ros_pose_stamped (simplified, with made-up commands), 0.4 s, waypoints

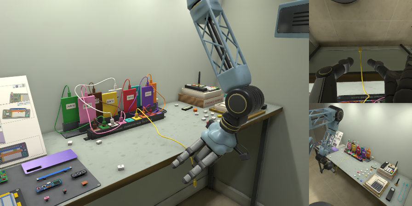R 277 351 799, 32 25 -91, -53 85 5, 40, tips 0 -32 176, 30 126 156, 0 31 178, -30 126 156. Base. Camera -398 589 1231, 95 -9 -29, -9 -100 0
pose: {position: {x: 0.2772, y: 0.3508, z: 0.7990}, orientation: {x: -0.263, y: 0.942, z: 0.081, w: 0.191}}
gripper: {position: 0.0396}
thumb: {thumb_x: 0.0000, thumb_y: -0.0323, thumb_z: 0.1761}
index: {index_x: 0.0303, index_y: 0.1258, index_z: 0.1559}
middle: {middle_x: 0.0000, middle_y: 0.0306, middle_z: 0.1779}
ring: {ring_x: -0.0303, ring_y: 0.1256, ring_z: 0.1561}
base: {forward: 0.0000, left: 0.0000, turn_left: 0.000}

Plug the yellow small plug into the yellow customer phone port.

pose: {position: {x: 0.2805, y: 0.3543, z: 0.7520}, orientation: {x: -0.291, y: 0.933, z: 0.079, w: 0.195}}
gripper: {position: 0.0401}
thumb: {thumb_x: 0.0000, thumb_y: -0.0327, thumb_z: 0.1762}
index: {index_x: 0.0303, index_y: 0.1261, index_z: 0.1562}
middle: {middle_x: 0.0000, middle_y: 0.0307, middle_z: 0.1779}
ring: {ring_x: -0.0303, ring_y: 0.1287, ring_z: 0.1531}
base: {forward: 0.0000, left: 0.0000, turn_left: 0.001}
